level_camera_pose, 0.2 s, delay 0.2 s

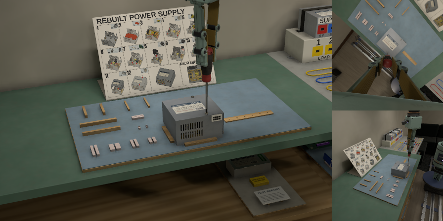R 94 532 1356, -1 100 -1, 61 1 79, 30. Base. Camera 816, -2 46 89, 100 3 0
R524633589499600499561501579030 B500500500

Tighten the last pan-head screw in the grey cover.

R524633589498600501596501527021
